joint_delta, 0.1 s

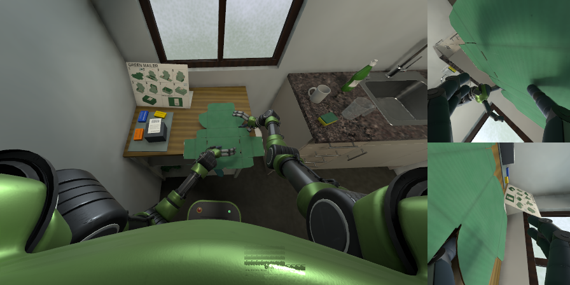R joints 9 34 39 38 -70 -92, 700 -123 69, 33 91 -24, 9 22 97, 98, tips 0 -58 145, 12 57 147, -12 57 147. L joints -35 -11 101 -24 -53 -46, 483 -61 56, 51 -70 -50, 44 71 -54, 99, tips 0 58 146, 12 -57 147, -12 -57 147. Torso joints 677. Base. Camera 98 2 864, 47 2 -88, 4 -100 0

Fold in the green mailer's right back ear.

R500501498500501499501t500500500i500500500m500500500 L507507463495531495501t500500500i500500500m500500500 B500500500
